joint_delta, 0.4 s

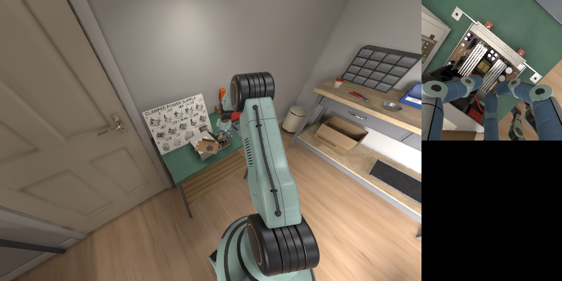R joints 27 47 85 2 32 144, 557 -293 107, 18 -12 -98, -98 -15 -17, 17, tips 0 -22 146, 9 10 142, -13 6 144. Torso joints 317. Base. Camera 34 165 769, 56 -39 -73, -57 -82 0

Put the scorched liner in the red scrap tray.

R508489495525517417515t500498501i512503505m492506502 B500500500
